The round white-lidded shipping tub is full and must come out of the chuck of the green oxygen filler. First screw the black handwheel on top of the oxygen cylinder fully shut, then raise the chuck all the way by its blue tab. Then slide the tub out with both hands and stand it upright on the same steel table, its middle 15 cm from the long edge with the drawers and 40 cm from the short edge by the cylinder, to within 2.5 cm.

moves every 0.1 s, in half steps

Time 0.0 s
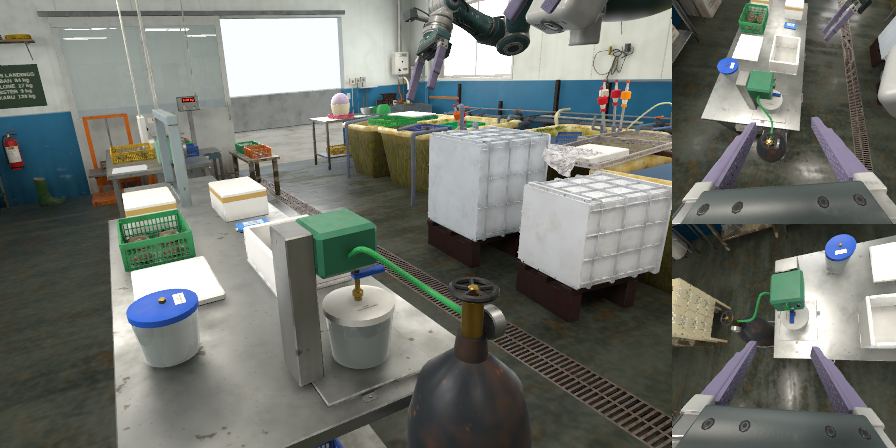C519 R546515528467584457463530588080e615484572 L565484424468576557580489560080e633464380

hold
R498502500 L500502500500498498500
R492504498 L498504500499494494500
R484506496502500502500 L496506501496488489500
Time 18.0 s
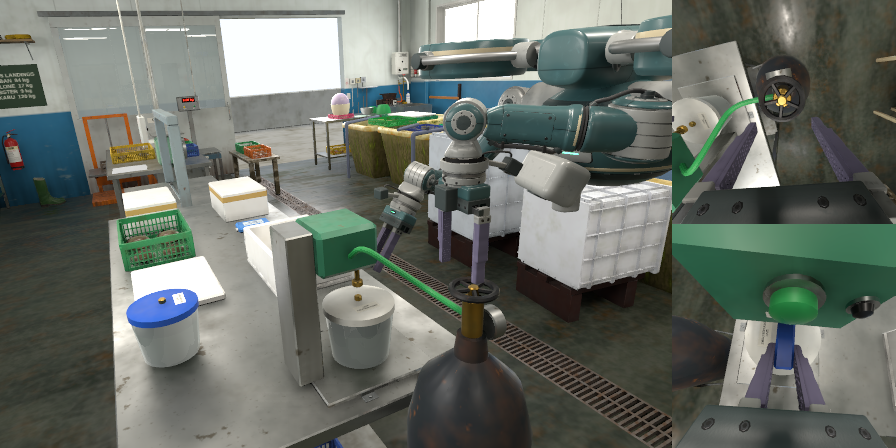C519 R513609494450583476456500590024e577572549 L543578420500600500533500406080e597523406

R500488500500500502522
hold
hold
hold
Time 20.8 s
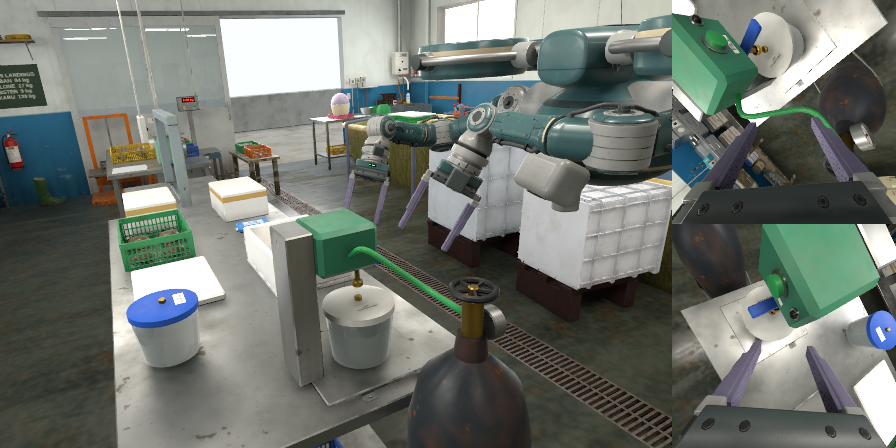C519 R507586515473588460404475511066e570546568 L534577455448585494585550481080e595528411

R472474504506464508500 L480496532516472518500
R472476504505464507500 L478496532516472518500
R471476502505464507505 L478496532518472521500
R471476500504464509500 L476496532518474521500
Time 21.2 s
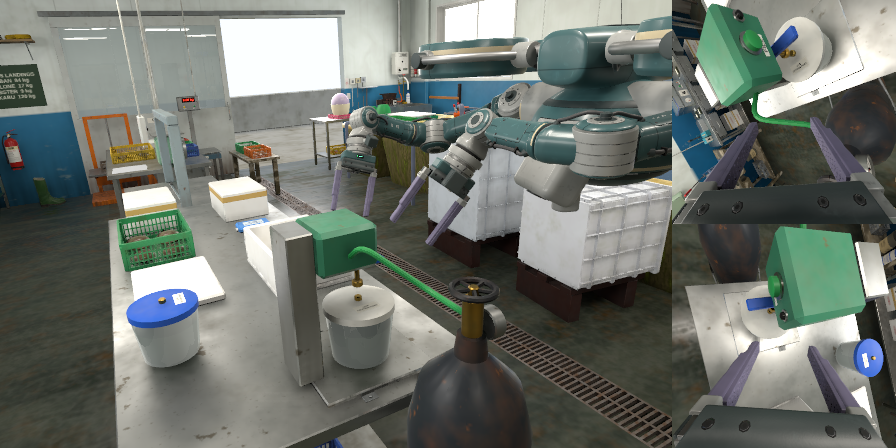C519 R501581515480588456406471485071e563545562 L529576462438578492578562505077e593531417

R470476497504464509500 L476498532518476519500
R468476495502466509500 L475498529520476519500
R469476493502466509504 L473496527520476519500
R469476493502464509500 L475496527520478519500
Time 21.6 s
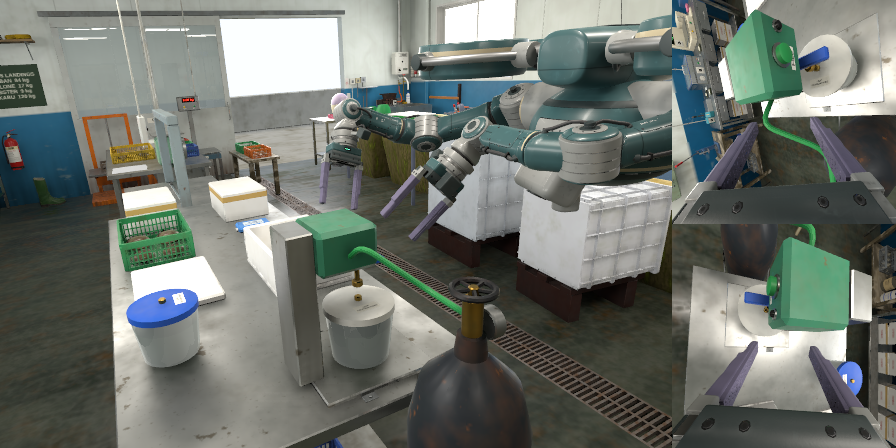C519 R494576514486587453415465460075e555542553 L524575468429570491566570528077e591534423

R473478494502470509500 L478496524517482516500
R481484496501478506500 L484498517512486511500
R488492499501486504500 L491500510506492508500
R494496499
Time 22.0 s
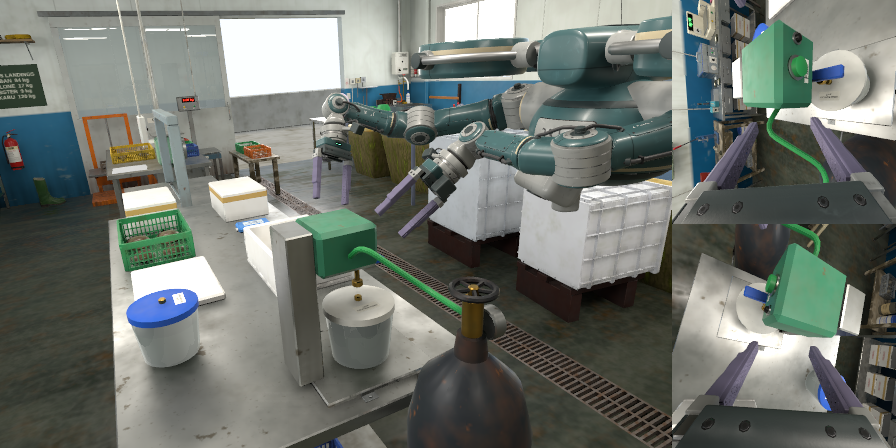C519 R491573513490587452423462448075e550536546 L521575472425565490557572539077e591537428

hold
hold
hold
R501500496 L499498496
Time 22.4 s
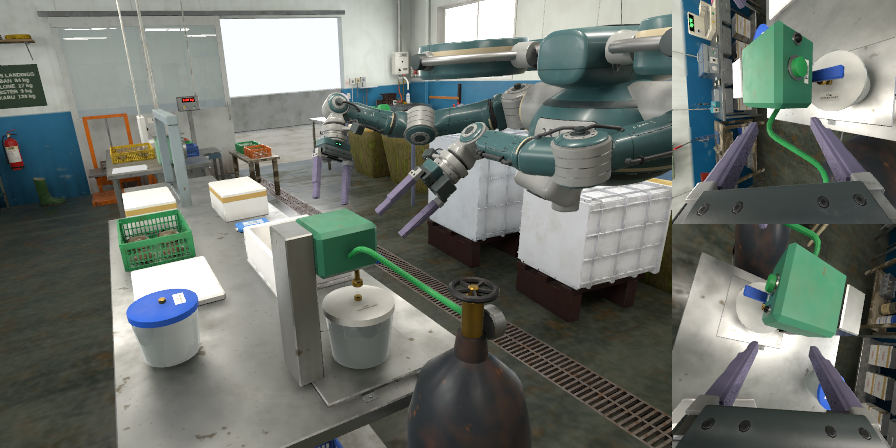C519 R491573513490587452423462448075e550535545 L521575472425565490557572539077e591537428

R500500492 L500498492
R501500488 L501498488
R500500490 L503498488
R501500494
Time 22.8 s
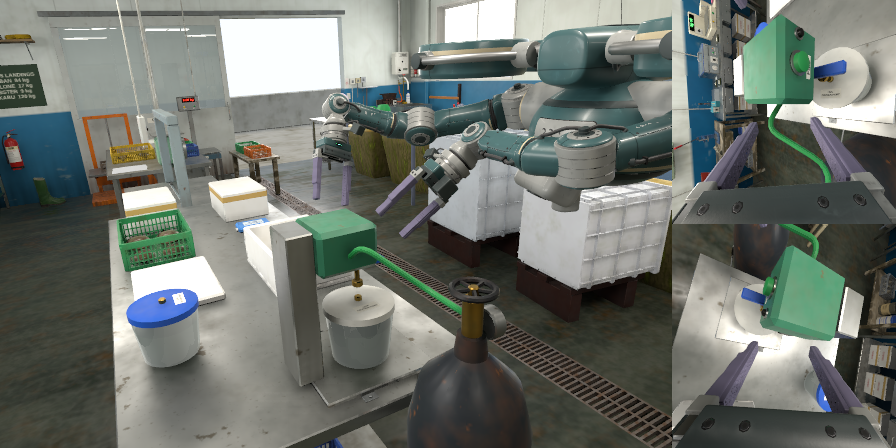C519 R491573511490587452423462448075e550536545 L521574469425565490557572539077e591537426

hold
hold
hold
R500504500 L500506500
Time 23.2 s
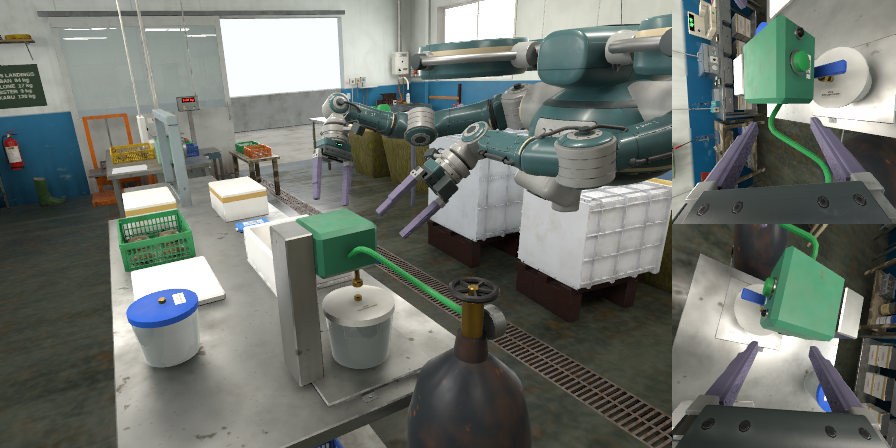C519 R491573511490587452423462448075e550536545 L521574469425565490557572539077e591537426

R500512500e499514496 L500514500e498508500
R500522500e499526496 L500522500e498518500
R500532498e498534498 L500530500e498530500
R500538500e500538500 L500538500e500540500
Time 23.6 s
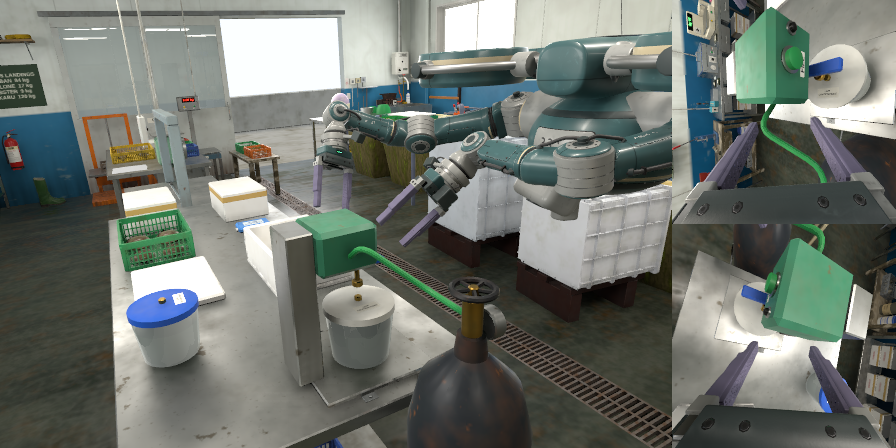C519 R491579511490587452423462448075e550541545 L521580469425565490557572539077e591540426

R500546500e502542502 L500546500e500544500
R500552500e502546502 L500552500e500546500
R500550500e500546500 L500550500e500548500
R502544500e500544500 L500544500e500544500
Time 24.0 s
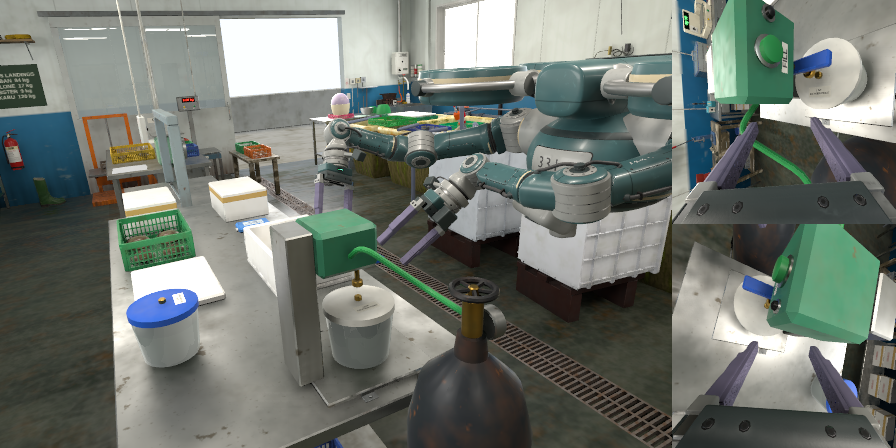C519 R491589511490587452423462448075e550551545 L521591469425565490557572539077e591550426

R500540500e500540500 L500540500e500540500
R500538500e500538500 L500538500e500538500
R500536500e500536500 L500536500e500538500
R500536500e500536500 L500536500e500536500
